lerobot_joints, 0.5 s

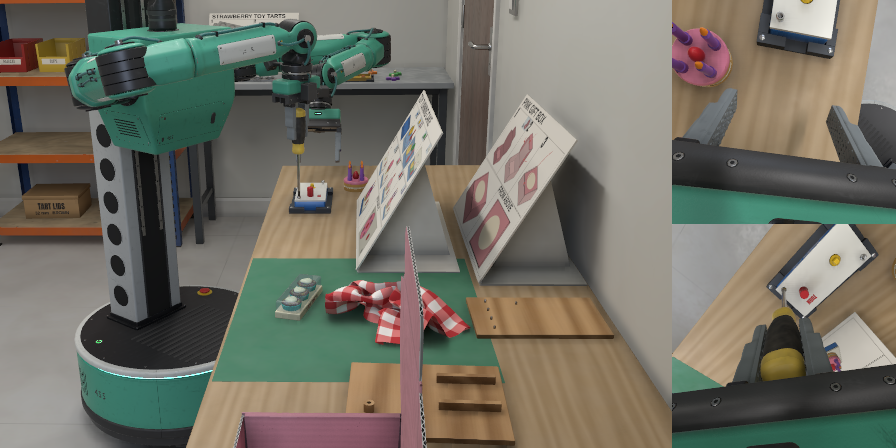R joints 103 29 -89 98 102 -96 -110, 569 -88 182, -1 -1 -100, 1 100 -1, 29. L joints 94 52 -97 133 74 -59 31, 473 106 69, 28 -41 -87, -82 -58 0, 86. Torso joints 468. Base. Camera 1679 -1422 582, -57 75 -34, 80 60 -1
{"right_j1.pos": 103.0, "right_j2.pos": 28.7, "right_j3.pos": -88.7, "right_j4.pos": 97.6, "right_j5.pos": 102.4, "right_j6.pos": -96.4, "right_j7.pos": -109.6, "right_grip.pos": 26, "left_j1.pos": 93.8, "left_j2.pos": 51.6, "left_j3.pos": -97.4, "left_j4.pos": 132.7, "left_j5.pos": 73.9, "left_j6.pos": -58.7, "left_j7.pos": 31.0, "left_grip.pos": 78, "t1.pos": 468.3, "forward.pos": 0.0, "left.pos": 0.0, "turn_left.pos": 0.0}

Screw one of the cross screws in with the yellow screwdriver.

{"right_j1.pos": 105.5, "right_j2.pos": 28.9, "right_j3.pos": -92.6, "right_j4.pos": 97.7, "right_j5.pos": 103.9, "right_j6.pos": -93.2, "right_j7.pos": -49.7, "right_grip.pos": 1, "left_j1.pos": 93.8, "left_j2.pos": 51.6, "left_j3.pos": -97.4, "left_j4.pos": 132.7, "left_j5.pos": 74.0, "left_j6.pos": -58.8, "left_j7.pos": 30.9, "left_grip.pos": 78, "t1.pos": 467.6, "forward.pos": -0.1, "left.pos": 0.2, "turn_left.pos": 0.0}
